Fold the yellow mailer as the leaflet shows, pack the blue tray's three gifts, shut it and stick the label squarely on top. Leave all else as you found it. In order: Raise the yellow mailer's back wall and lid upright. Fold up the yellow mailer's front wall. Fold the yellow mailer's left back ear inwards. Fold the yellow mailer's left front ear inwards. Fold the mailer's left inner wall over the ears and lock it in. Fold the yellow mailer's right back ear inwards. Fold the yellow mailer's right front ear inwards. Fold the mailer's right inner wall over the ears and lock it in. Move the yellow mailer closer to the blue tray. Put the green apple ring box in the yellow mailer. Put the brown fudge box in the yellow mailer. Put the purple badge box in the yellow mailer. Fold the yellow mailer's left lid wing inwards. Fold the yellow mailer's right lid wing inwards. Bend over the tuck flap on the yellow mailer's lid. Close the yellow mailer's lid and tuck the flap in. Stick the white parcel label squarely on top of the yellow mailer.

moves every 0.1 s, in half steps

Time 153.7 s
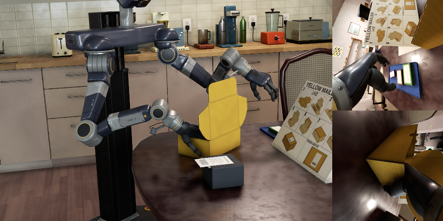C514 R531651673543574449566513574005t512536623i521556624m504556624r488556621l472557609e421630685 L609612738539588525430511570063t515492624i524414625m506414625r490460566l478461560e562612809

L540512491492464506500
L533516495492464506500
L525520499493464504500
L518524501494464505500
L515528504494464507500e500496477
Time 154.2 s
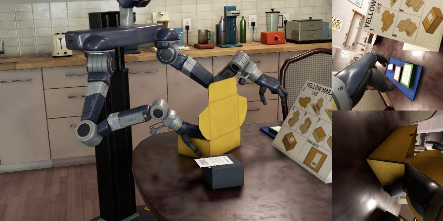C514 R531651673543574449566513574005t512536623i521556624m504556624r488556621l472557609e421630685 L616618737524592530409510541063t515492624i524414625m506414625r490460566l478461560e564611800

L515528504492462506500e502494478
L515528504492462506500
L513528506494464507500
L515528506494464507500
L515528504494464507500
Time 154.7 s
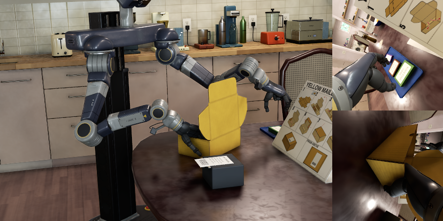C514 R531651673543574449566513574005t512536623i521556624m504556624r488556621l472557609e421630685 L620626738507595529400505506063t515492624i524414625m506414625r490460566l478461560e564610793

L515528504492464506500
L513528506492464506500
L513528506494464507500
L511524505494468505500
L507514504498482501500
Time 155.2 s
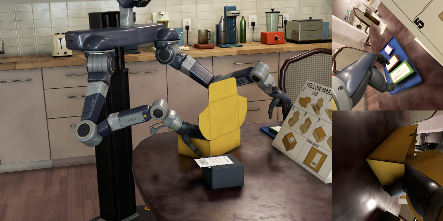C514 R531651673543574449566513574005t512536623i521556624m504556624r488556621l472557609e421630685 L623634740493597524403499474063t515492624i524414625m506414625r490460566l478461560e563608786

hold
hold
L500504500498500499500
L501528504488492497500
L502550509479484494500
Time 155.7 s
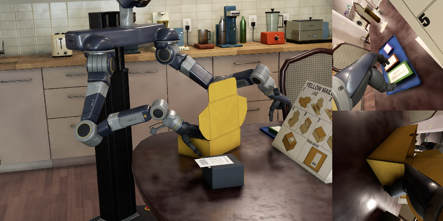C514 R531651673543574449566513574005t512536623i521556624m504556624r488556621l472557609e421630685 L623638740494598518405499470063t515492624i524414625m506414625r490460566l478461560e562609786

L502554509481486494500
L503544505488490497500e487520515
L502536501e491510508
L500532500e493508504
L500522500
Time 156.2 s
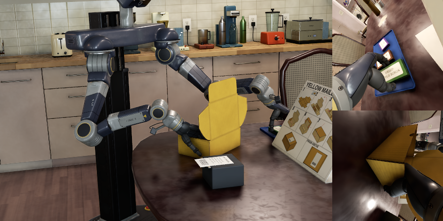C514 R531651673543574449566513574005t512536623i521556624m504556624r488556621l472557609e421630685 L624649740495599510407499464063t515492624i524415625m506414625r490460566l478461560e559615789

L501512502t500495500i500504500m500504500
L501510502i500505500m500505500
L501510502500500500500t500495500i500505500m500505500
L502508501t500501500i500505500m500499500
Li500505500
Li500505500
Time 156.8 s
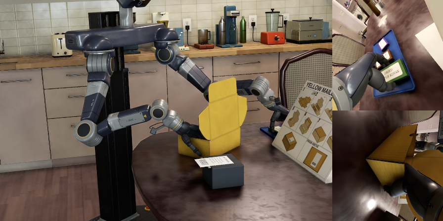C514 R531651673543574449566513574005t512536623i521556624m504556624r488556621l472557609e421630685 L625650741496599510407500464055t515490624i524422625m506420624r490460566l478461560e558615789

L499506502t501495500i500501500m500501501
Lt501490500i500501500m500502501r500500498l501500498
Lt501486499i500503500m500504500r500500497
Li499504499r500500497l501500497
Lt501487499i499506499m500506499r500500497
L499502502r500500497l501500497
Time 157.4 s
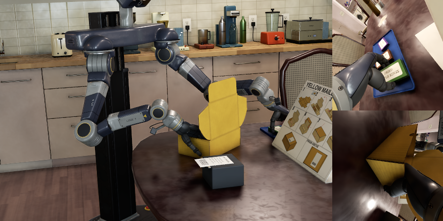C514 R531651673543574449566513574005t512536623i521556624m504557624r488556621l472557609e421630685 L625650741496599510407500464052t515488624i523423625m506421625r490460562l479461556e558616790

L498478501499502502500r500500497
L491454502499506502500
L474450503497516503500r500499497l500500498
L459460505496528505500
L450470506496534505500
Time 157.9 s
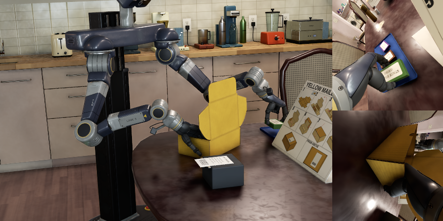C514 R531651673543574449566513574005t512537623i521557624m504557624r488556621l472557609e421630685 L618640741495599509402497479052t515488624i523422625m506421625r490459558l479461553e558617793

L445474503494536505500t500487499r499499498l500499499
L443474504494538505500
L444474505496538505500e489514532
L447474503496538507500r500499499l500499499
L447476503496538507500
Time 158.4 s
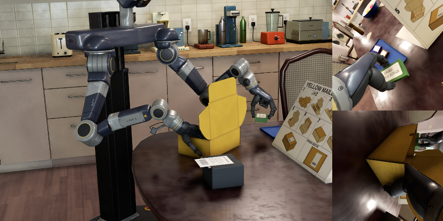C514 R531651673543574449566513574005t512537623i521557624m504557624r488556621l472557609e421630685 L603633743493600506401492515052t515488624i523422625m506421625r490458557l478459552e554622802

L449476504496538505500
L451478503495536503500
L454480499496536501500
L455482497498538499500
L459482497498538499500
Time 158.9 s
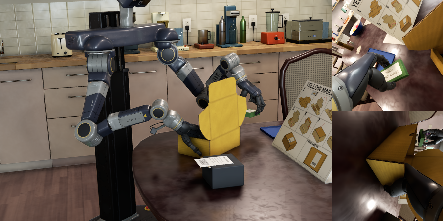C514 R531651673543574449566513574005t512537623i521557624m504557624r488556621l472557609e421630685 L590627743494600506413492549052t515488624i523422625m506421625r490458556l478459551e550625807

L464484496499538498500
L467488492499536496500
L467490491497536495500e496502515
L469490491497538495500
L471488494498538493500
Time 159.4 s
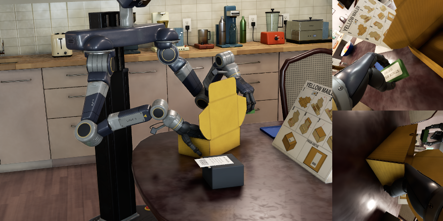C514 R531651673543574449566513574005t512537623i521557624m504557624r488556621l472557609e421630685 L582624741501600505436497577052t515488624i523422625m506421625r490458556l478459551e548626810

L471490492498536493500
L471490492498536493500
L471490492497538495500
L471490492497538495500
L471492492498536493500
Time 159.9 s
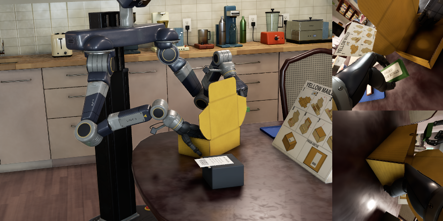C514 R531651673543574449566513574005t512537623i521557624m504557624r488556621l472557609e421630685 L574621739508600501466502594052t515488624i523422625m506421625r490458556l478459551e547627812

L469492491498536493500
L469490491498538493500
L471490492498538493500
L470492487500538494500
L468494480500536494500
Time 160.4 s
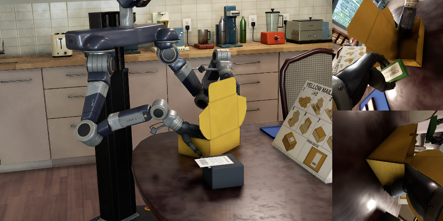C514 R531651673543574449566513574005t512537623i521557624m504557624r488556621l472557609e421630685 L567619736515599495502505600052t515488624i523422625m506421625r490458556l478459551e548627813

L464502465501536498500e518488489
L459508447502538501500e523484478
L456514431503538503500e526482462
L452518421505538504500
L451520417505538504500
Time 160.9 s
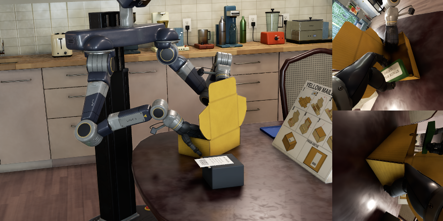C514 R531651673543574449566513574005t512537623i521557624m504557624r488556621l472557609e421630685 L555622719511599494537502593052t515488624i523422625m506421625r490458556l478459551e554622804

L453520420503536503500
L459516432503530503500
L468512445502524501500
L482506470500514500500
L495502490
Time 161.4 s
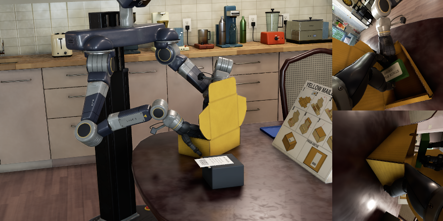C514 R531651673543574449566513574005t512537623i521557624m504557624r488556621l472557609e421630685 L546626705508599494557500582052t515488624i523422625m506421625r490458556l478459551e557617791

hold
hold
L499534502
L499570504500498500500
L501580504500496500500e469534528
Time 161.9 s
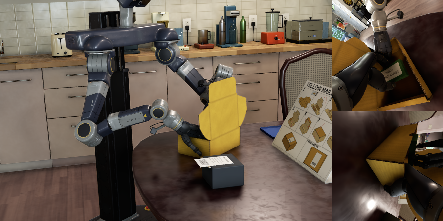C514 R531651673543574449566513574005t512537623i521557624m504557624r488556621l472557609e421630685 L546636705508600494556501583052t515488624i523422625m506421625r490458556l478459551e554621793

L501572504
L499558502500498500500
L499546502
L499534502
L500528500t500491499i500504500m500504499r500499500
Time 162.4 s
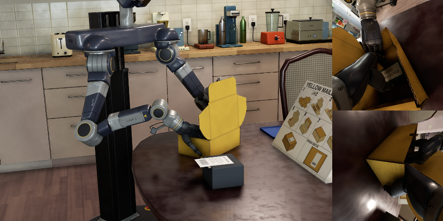C514 R531651673543574449566513574005t512537623i521557624m504557624r488556621l472557609e421630685 L546649706508599494555501584052t515488624i523422625m506421625r490458556l478459551e548627798

L498516499t500497500i500501500m500502500
Lt500501500i500499500m500499500r500501500
Lt500502500i500498500m500498500r500501500
Lt500503500i500497500m500496500
Lt500504500i500496500m500496500
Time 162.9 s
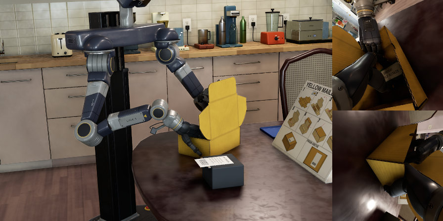C514 R531651673543574449566513574005t512537623i521557624m504557624r488556621l472557609e421630685 L546651706508599494555501584058t514491624i524419625m506417625r490458556l478459551e547628799

L500500500t500506500i500490500m500492500r500500503l500500503
Lr500501504l500501503
Lr500501507l501502506
hold
Lt501500500r500500504l501501504
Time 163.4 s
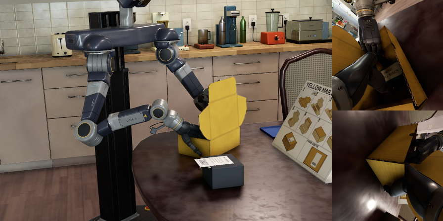C514 R531651673543574449566513574005t512537623i521557624m504557624r488556621l472557609e421630685 L546651706508599494555501584071t514497624i524410625m506410625r490460564l479461558e547628799

Ll500500502
Lr500500502
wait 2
L498452501
L497406503
L499396510502496501500
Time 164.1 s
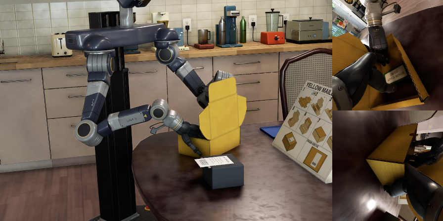C514 R531651673543574449566513574005t512537623i521557624m504557624r488556621l472557609e421630685 L546638706508599494554501584071t515496624i524410625m506410625r490460566l479461559e550625796

L501412519502490501500i500501500
L508438538501480498500t500495500i500503500m500503500r500500499e518486516
L514464558501470496500t500498500i500502500m500502500r500501500
L518478568503464497500t500495500i500502500m500503500r500500499
L518480568503462497500t500501500i500499500m500500501r500500501
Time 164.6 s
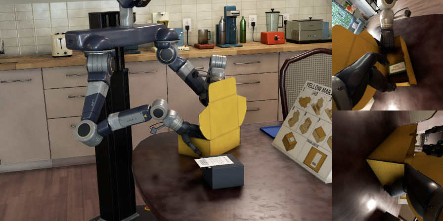C514 R531651673543574449566513574005t512537623i521557624m504557624r488556621l472557609e421630685 L550624720512599498532499595065t515493624i524413625m506413625r490460565l479461559e553623801

L518482566503462497500i500499500
L521486562504462495500m500499500
L530494555504462495500
L539502545503462497500
L548510535502462499500
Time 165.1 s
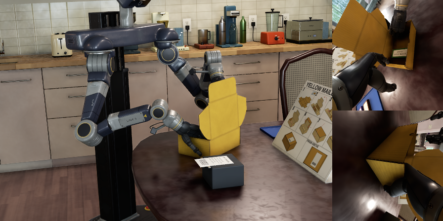C514 R531651673543574449566513574005t512537623i521557624m504557624r488556621l472557609e421630685 L558623735515599504495496600068t515494624i524412625m506412625r490460566l479461559e548627810

L555516526503462497500
L560520524501462496500
L560520522501464496500e489506518
L558518521501462496500
L559518519501462496500
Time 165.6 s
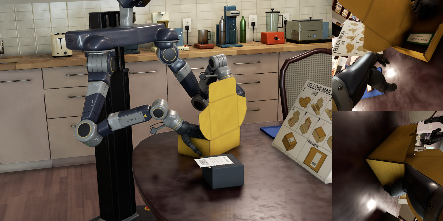C514 R531651673543574449566513574005t512537623i521557624m504557624r488556621l472557609e421630685 L575628742514598511460496592068t515494624i524412625m506412625r490460566l479461559e544629814

L559518519501462498500
L560516517501462498500
L560512515501462496500
L558510515503462497500
L557510512503462497500
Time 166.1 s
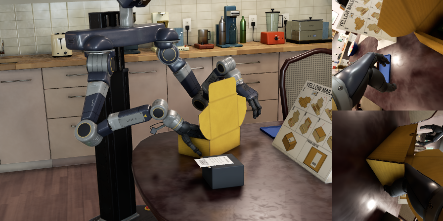C514 R531651673543574449566513574005t512537623i521557624m504557624r488556621l472557609e421630685 L591632747511598517430496571068t515494624i524412625m506412625r490460566l479461559e545629813

L557508510501462496500
L557506510501464496500
L558506509501464496500
L558504507501462498500e529478486
L559502505501462498500
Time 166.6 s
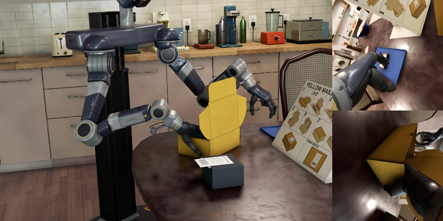C514 R531651673543574449566513574005t512537623i521557624m504557624r488556621l472557609e421630685 L608633750506598521409497542068t515494624i524412625m506412625r490460566l479461559e551625809

L557500504502462499500
L555500504502462499500
L557500504503462497500
L557502504501462496500
L557502504501462498500
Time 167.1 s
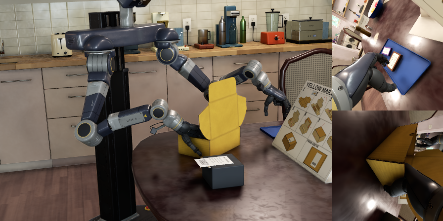C514 R531651673543574449566513574005t512537623i521557624m504557624r488556621l472557609e421630685 L624634751499597523400497506068t515494624i524412625m506412625r490460566l479461559e559617801

L557500506502462499500
L557500506503462497500
L555500504501464496500
L549500504501468498500
L541500503501474498500
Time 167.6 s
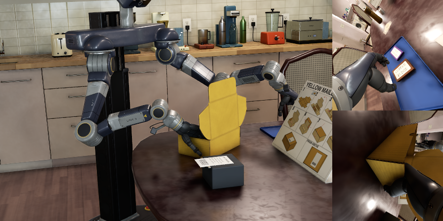C514 R531651673543574449566513574005t512537623i521557624m504557624r488556621l472557609e421630685 L638634752492597523404498473068t515494624i524412625m506412625r490460566l479461559e566606791

L522500502501486498500
hold
hold
L498500499
hold
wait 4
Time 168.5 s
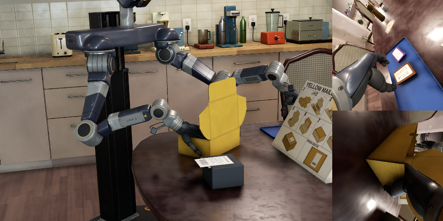C514 R531651673543574449566513574005t512537623i521557624m504557624r488556621l472557609e421630685 L640634752492597523405499469068t515494624i524412625m506412625r490460566l479461559e567603788

L497518495485500496500t500498500i500501500m500501500
L496536491472500490500t500493500i500504500m500503500r500500498l500500499e482542534
L496544493470502489500t500499500i500501500m500501500r500500499l501500500
L498540493475502493500t500495500i500503500m500503500
L499536496485500496500t499500500r500500501l500500501
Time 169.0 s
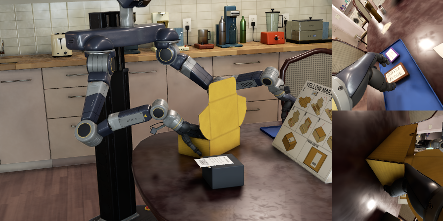C514 R531651673543574449566513574005t512537623i521557624m504557624r488556621l472557609e421630685 L640642750498600505404499471062t515491624i524414625m506414625r490460565l479461559e562613795

L499534498t500496500r499500500
L498532499i500503500m500503500
L498530499t500496500i500505500m500505500
L498518499t500496500i500505500m500505500
Lt500496500i500505500m500505500r501500500
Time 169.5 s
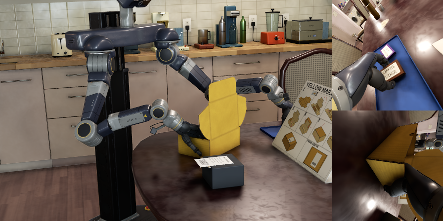C514 R531651673543574449566513574005t512537623i521557624m504557624r488556621l472557609e421630685 L640651750499600500405499470051t515486624i524420625m506420625r489460566l478461560e559616796

Lt500501500i501500500m500505500
Lt500498500i500501500m500501500
Lt500492499i500503500m500502499r500500498l501500498
Lt501487499i499506500m500504499r500500497
Lt500489499l501500497
Lt500488498i499507499m500507499r500500497
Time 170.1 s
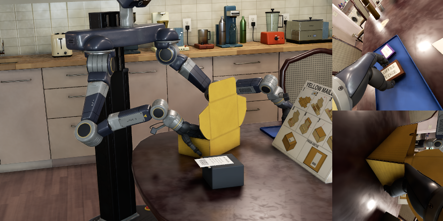C514 R531651673543574449566513574005t512537623i521557624m504557624r488556621l472557609e421630685 L640651750499600500405499470048t515484625i524422626m506422625r490460563l479461557e559616796

L498494499r500500497l501500497
L496472499500502500500r500500497
L488448499498506499500r500500497l500500498
L463448498498518499500r499500497l500500498
L438460497500528500500
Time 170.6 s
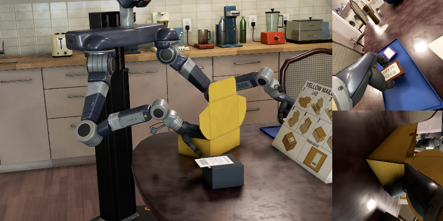C514 R531651673543574449566513574005t512537623i521557624m504557624r488556621l472557609e421630685 L634642749499600499402499479047t515484624i523422625m506422625r490460558l479461553e559617798

L422468496500536500500t501488499r500499498l500499498
L418472497498538499500e466532538
L418474497498538499500e467528536
L418472495498538499500r499499499l500499499
L416472494498540501500
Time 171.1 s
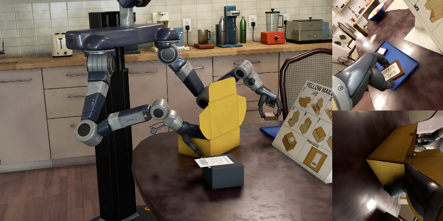C514 R531651673543574449566513574005t512537623i521557624m504557624r488556621l472557609e421630686 L612634749500600498401501515047t515484625i523422625m506423625r490459557l478459551e550625807

L416472494499540502500
L418474497500538500500r500498499l500499500
L420474496498538499500
L421476492498538501500
L424476490500538500500
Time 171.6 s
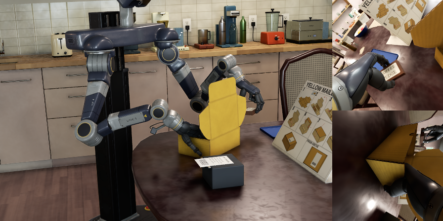C514 R531651673543574449566513574005t512537623i521557624m504557624r488556621l472557609e421630685 L590627748500600496413502549047t515484625i523422625m506423625r490457556l478458551e542631811

L429478488500540500500e493504510
L432482484500540500500e497502510
L437484482500538500500
L440486478500538500500
L445488476498538499500
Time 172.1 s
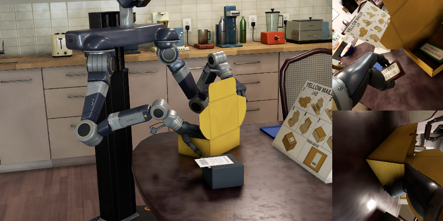C514 R531651673543574449566513574005t512537623i521557624m504557624r488556621l472557609e421630685 L573623743500600496437503577047t515484625i523422625m506423625r490457556l478458551e541631812

L445488474498538499500
L445488474500538500500
L447490474500538500500
L449492475500538500500
L451492473500538500500
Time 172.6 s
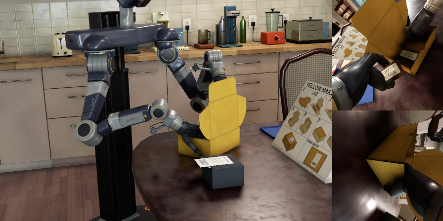C514 R531651673543574449566513574005t512537623i521557624m504557624r488556621l472557609e421630685 L559620736499600496468503595047t515484625i523422625m506423625r490457556l478458551e543630810

L456494471501538498500
L464498467501538498500
L473502465500538500500e522486490
L480504463500538500500
L485508460500538500500
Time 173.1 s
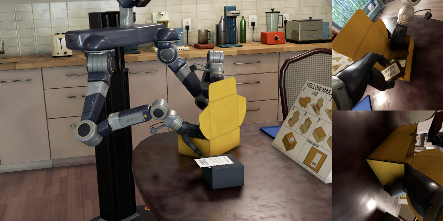C514 R531651673543574449566513574005t512537623i521557624m504557624r488556621l472557609e421630685 L551620727499600497504503600047t515484625i523422625m506423625r490457556l478458551e548627806

L489510457500538500500
L491510458500538500500
L491510458501536498500
L489510459501536498500
L489510459500538500500
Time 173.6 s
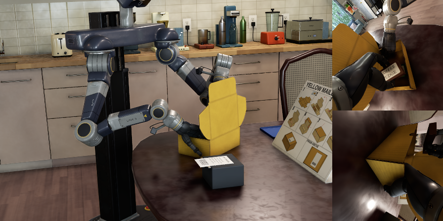C514 R531651673543574449566513574005t512537623i521557624m504557624r488556621l472557609e421630685 L548623716499600499539502592047t515484625i523422625m506423625r490457556l478458551e554622798

L491510458502538501500
L491510458502536499500
L491508466501532498500
L493506475500524500500
L496504486500512500500
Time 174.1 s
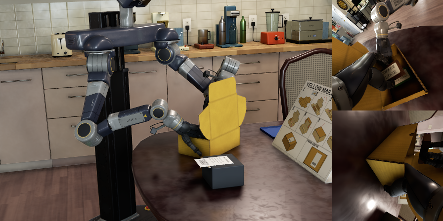C514 R531651673543574449566513574005t512537623i521557624m504557624r488556621l472557609e421630685 L546626707499600500563500578047t515484625i523422625m506423625r490457556l478458551e558616789

hold
hold
L500498500
L500504500
L501534498
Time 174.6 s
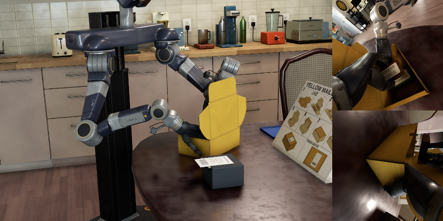C514 R531651673543574449566513574005t512537623i521557624m504557624r488556621l472557609e421630685 L546627706499600500564500577047t515484625i523422625m506423625r490457556l478458551e558615788

L502564499i500505499
L502570499e480526519
L501558498e485518516
L500540500
L500528500
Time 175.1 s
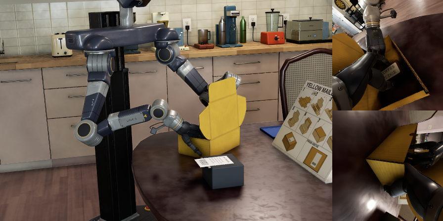C514 R531651673543574449566513574005t512537623i521557624m504557624r488556621l472557609e421630686 L546642706499600500564500577047t515484625i524422625m506423625r490457556l478458551e553621792

L500522500
L498520499t501491499i500504500m500504499
L498512499t500497500i500501500m500501500
Lt500501500i500499500m500499500
Lt500502500i500498500m500498500
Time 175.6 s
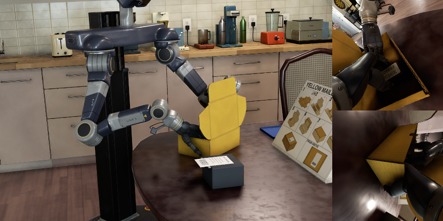C514 R531651673543574449566513574005t512537623i521557624m504557624r488556621l472557609e421630686 L546646706499600500564500577050t515486625i524421625m506421626r490457556l478458551e552623793

Lt500503500i500497500m500497500
Lt500504500i500496500m500496500
Lt500504500m500496500r500502504l501502502
Lr500501504l500501503
Lt500501500r500502507l501502505
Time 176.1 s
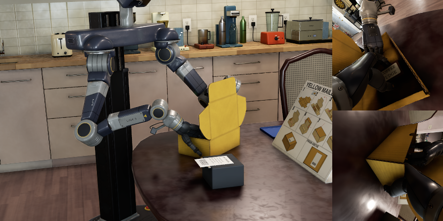C514 R531651673543574449566513574005t512537623i521557624m504557624r488556621l472557609e421630686 L546646706499600500564500577059t515491625i524417625m506416625r490459559l478460554e552623793

Ll500500504
Lr500500504l500500502
Lr500500502l500500502
Lr500500502
L500492500
L498452501r500500501l500500501
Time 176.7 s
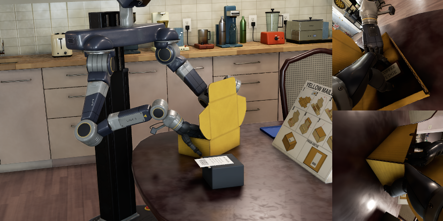C514 R531651673543574449566513574005t512537623i521557624m504557624r488556621l472557609e421630686 L547645706499600500564500577059t515491625i524417625m506416625r490460565l478460558e552623793

L496414507t500503500i500496500m500497500
L495412530498494499500l501500501
L498430556497484497500
L503454582495476494500l501501501
L509470596495470494500e474530574
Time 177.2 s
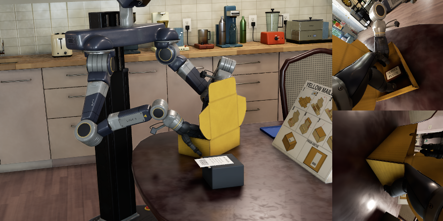C514 R531651673543574449566513574005t512537623i521557624m504557624r488556621l472557609e421630686 L546626717502600497555501583065t515493625i524413625m506413625r490460566l479461559e554622798

L532484591495470494500e474526569
L558492573497474495500e480516555
L582498555501476498500e493502540
L595502544501478496500
L600504542501478496500
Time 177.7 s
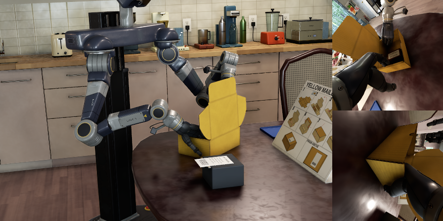C514 R531651673543574449566513574005t512537623i521557624m504557624r488556621l472557609e421630685 L564623736507600495533502594066t515493625i524413625m506413625r490460566l479461560e550625812

L602504542501478496500
L601504540501478496500
L601504538499478496500
L603506534500478494500
L602508528502476494500e521476512
